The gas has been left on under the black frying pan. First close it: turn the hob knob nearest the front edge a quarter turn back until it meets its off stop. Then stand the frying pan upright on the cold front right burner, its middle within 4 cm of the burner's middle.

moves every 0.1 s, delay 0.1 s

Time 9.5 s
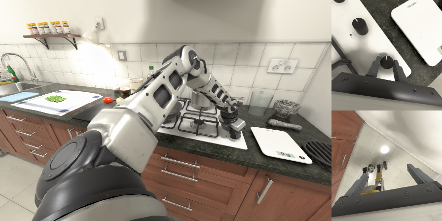C527 R611537197500600500545500411110e574498137 L587601379545586522546499411035e510512339

L499501501500484500500e501501500
L499501501500484500500e501503501
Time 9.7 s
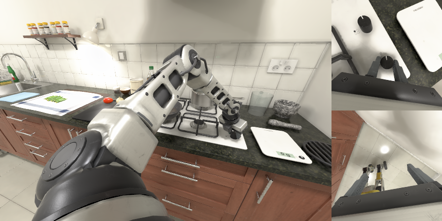C527 R611537197500600500545500411110e574498137 L587601379543586526553499416035e510512339

L499501501500484500500e502504501
L499500502500486500500e502505501
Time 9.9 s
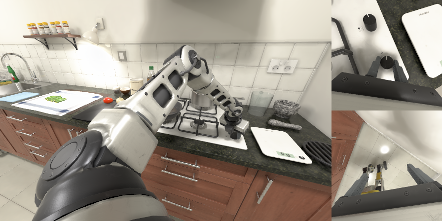C527 R611537197500600500545500411110e574498137 L587601379540586531563499422035e510512339

L499501501500488500500e502504500
L499501501500490500500e502504500
